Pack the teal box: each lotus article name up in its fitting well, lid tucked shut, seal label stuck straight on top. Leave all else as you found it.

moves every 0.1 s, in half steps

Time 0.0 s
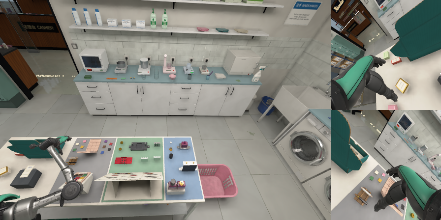C543 R319742393500600500477500597096t515488623i521606624m504606625r487607622l472604602e380728314 L205744363500600499523499403096t515512623i521394624m504394625r487393622l472396602e144725294

hold
R500492498e500490498 L500492498e504506502
R500476498e502474496 L500476498e512512506
R500456498502500500500e500460496 L500458498502500500500e520510509
R500448498e496458500 L500448498e526506509
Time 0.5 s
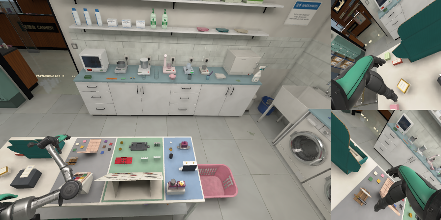C543 R319737392500600500477500597096t515488623i521606624m504606625r487607622l472604602e380724313 L205738363500600500523500403096t515512623i521394624m504394625r487393622l472396602e146726295

R500448498e496458500 L500450498e528498507
R500460500e496456498 L500460500e526498503
R500478502498500500500e500458494 L500480502498500500500e524504499
R500494504 L500496502e520514501
R500502502
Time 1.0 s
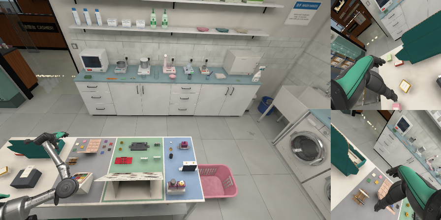C543 R319730392500600500477500597096t515488623i521606624m504606625r487607622l472604602e379714313 L205732363500600499522499403096t515512623i521394624m504394625r487393622l472396602e152727295

hold
hold
hold
hold
Lr500501500
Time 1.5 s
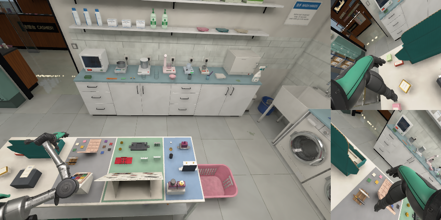C543 R319730393500600500477500597096t515488623i521606624m504606625r487607622l472604602e380715313 L205732363500600499522499403096t515512623i521394624m504394625r487393622l472396602e152728296

Li501500500m501500500r500518501l500505503
Li502500500r501548490l503533507
Li502500500m502500500r502562461l507560489
Lr502542450l507556459
Lr501515460l502527455
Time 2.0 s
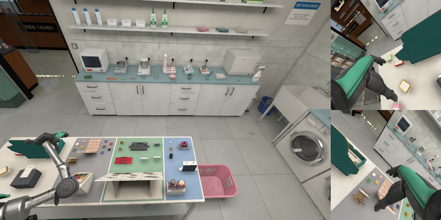C543 R319730393500600500477500597096t515488623i521606624m504606625r487607622l472604602e380715313 L205732363500600499522499403096t515512623i523394624m506394625r490460578l479462578e152728296

hold
Ll501499493
Lr500500498l501500498
Rr500499500 Lr501500498l501500498
Ri501500500m501500500r500482501l500495503
Ri502500500r501452490l503467506 Lr500500499l500500498
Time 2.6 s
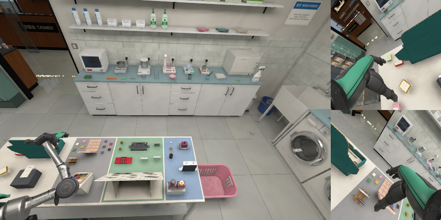C543 R319730393500600500477500597096t515488623i522605624m504606625r488594623l472600605e380715313 L205732363500600499522499403096t515512623i523394624m506394625r490460566l479461561e152728296

Ri502500500m502500500r502439461l507440489
Rr502458450l507444459
Rl502473455
Rr501498482l501496474
Rl500501491
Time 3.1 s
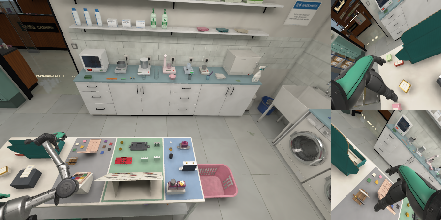C543 R319730393500600500477500597096t515488623i523606624m506606625r490540569l478539563e380715313 L205732363500600499522499403096t515512623i523394624m506394625r490460566l479461560e152728296

Rr500500495l500500496
R498500500500500502500r500500498l500501497
R494500498498502506500
R486502493496504512500
R476502489493506520500
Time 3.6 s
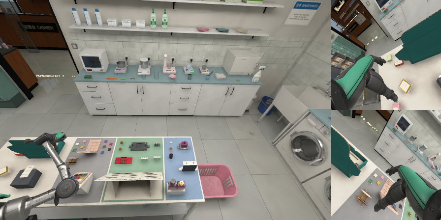C543 R317730392495600498478501598096t515488623i523606624m506606625r490540566l478539560e380715312 L205732363500600499522499403096t515512623i523394624m506394625r490460566l479461560e152728296

R469502485489510528500
R463502480485512533500
R455498476482516541500e506490488
R449496474476520549500e511486482
R445488470470524555500e509484484
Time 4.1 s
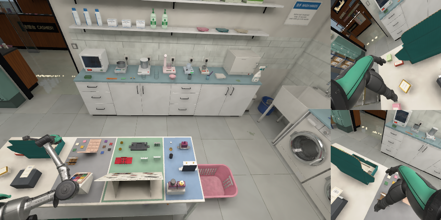C543 R305730386461591486490511599096t515488623i523606624m506606625r490540566l478539560e381713310 L205732363500600499522499403096t515512623i523394624m506394625r490460566l479461560e152728296

R441482470463526561500
R439474467457532564500
R439464469449536570500
R443454474441540574500
R449444480433544577500
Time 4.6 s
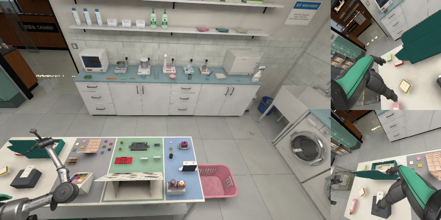C543 R288720378413544477501549587096t515488623i523606624m506606625r490540566l478539560e383710305 L205732363500600499522499403096t515512623i523394624m506394625r490460566l479461560e152728296

R454436488423546579500
R464428498412548582500
R474426511406550584500
R487426523400554586500
R502430538394554590500e503462480
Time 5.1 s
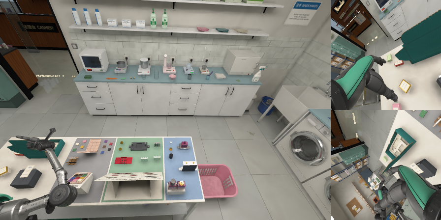C543 R281699382407468516474592531096t515488623i523606624m506606625r490540566l478539560e385704301 L205732363500600499522499403096t515512623i523394624m506394625r490460566l479461560e152728296

R518436551390556591500e501460486
R531446563390558593500e498460490
R547456570392560596500e499458488
R561470571396562598500
R573478565404564598500
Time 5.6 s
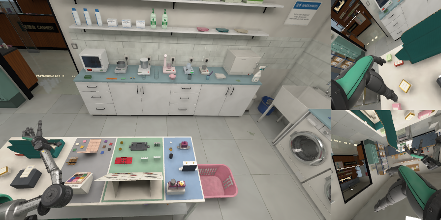C543 R294687401470465589412546489096t515488623i523606624m506606625r490540566l478539560e385693298 L205732363500600499522499403096t515512623i523394624m506394625r490460566l479461560e152728296

R580484555414566598500
R584490542422568597500e490454490
R585494528432568595500e489448488
R580494513444570594500e486448489
R574496501454570590500e486456491
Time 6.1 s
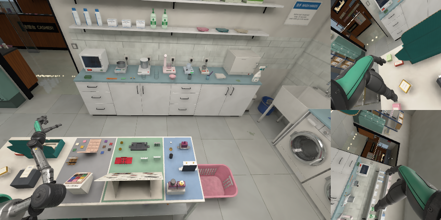C543 R317688409530528591412471538096t515488623i523606624m506606625r490540566l478539560e382681295 L205732363500600499522499403096t515512623i523394624m506394625r490460566l479461560e152728296

R567498489462570587500e484458493
R559500478469570581500e484460493
R551502470477568575500e482460493
R544502464483566569500e482460493
R538502458487564562500e480462495
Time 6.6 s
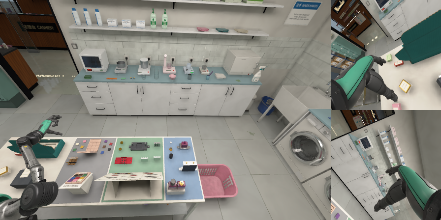C543 R330691401539572558479446581096t515488623i523606624m506606625r490540566l478539560e379672293 L205732363500600499522499403096t515512623i523394624m506394625r490460566l479461560e152728296

R532502455490562554500e480464495
R526504455494558546500e480468497
R520500457496554540500e480470497
R516500457499550532500e482472497
R514498461499544526500e484476499
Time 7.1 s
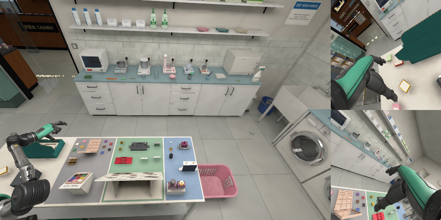C543 R336693389531587538537452579096t515488623i523606624m506606625r490540566l478539560e374665292 L205732363500600499522499403096t515512623i523394624m506394625r490460566l479461560e152728296

R511498464501538520500e486480499
R509496470501532516500e488482499
R507498474499524512500
R505498482500518508500
R502498490500510504500
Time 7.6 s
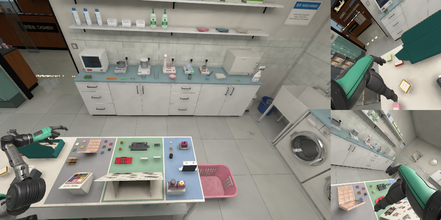C543 R337693382528591532560457568096t515488623i523606624m506606625r490540566l478539560e372662292 L205732363500600499522499403096t515512623i523394624m506394625r490460566l479461560e152728296

R502498496500506502500
R500498498
hold
hold
hold
L492476502506502502500e484476491
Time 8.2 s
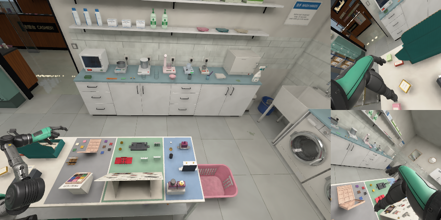C543 R337693382528591531561458567096t515488623i523606624m506606625r490540566l478539560e372661292 L205732363500600499522499403096t515512623i523394624m506394625r490460566l479461560e152728296

L482450501514506503500e477460485
L472420501524510505500e471458477
L466408501530512505500
L462398500532512505500
L462398500532512503500
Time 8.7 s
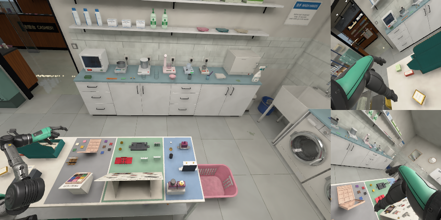C543 R337693382528591531561458567096t515488623i523606624m506606625r490540566l478539560e372661292 L197711365497598522513522403096t515512623i523394624m506394625r490460566l479461560e146719291

L462398502532512503500
L464404502530512503500
L470424501524508503500
L478448501516506501500
L490474502508504500500
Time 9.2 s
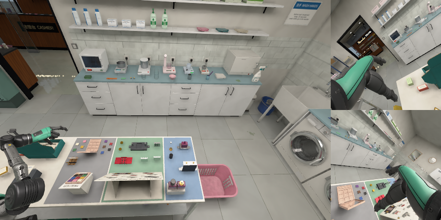C543 R337693382528591531561458567096t515488623i523606624m506606625r490540566l478539560e372661292 L190692366498591541505541409096t515512623i523394624m506394625r490460566l479461560e143715286

hold
L500498500
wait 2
B498499499
B494495497
B487489493
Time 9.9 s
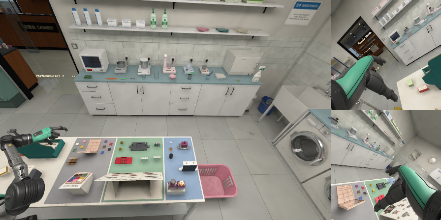C543 R338693382529591531561458567096t515488623i523606624m506606625r490540566l478539560e373661291 L190692366498591541504541409096t515512623i523394624m506394625r490460566l479461560e143715285

B480483489
B473478485
B468474482
B463470479
B460468477
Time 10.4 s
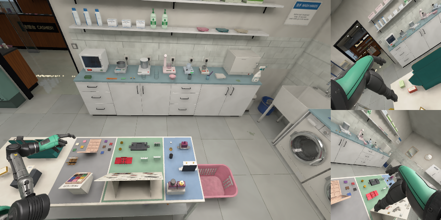C543 R359693366530591529565458564096t515488623i523606624m506606625r490540566l478539560e388661274 L211691358500591542500542409096t515512623i523394624m506394625r490460566l479461560e159715280

B457466477
B457466476
B458466477
B460468478
B463470480
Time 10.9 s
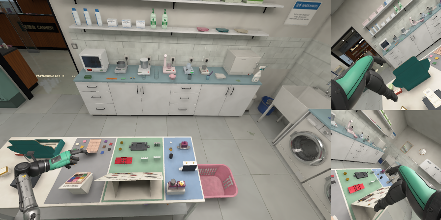C543 R388693341532591527569458558096t515488623i523606624m506606625r490540566l478539560e410661247 L240691345503591542492542409096t515512623i523394624m506394625r490460566l479461560e182715272

B468474482
B474479485
B480484489
B488490493
hold
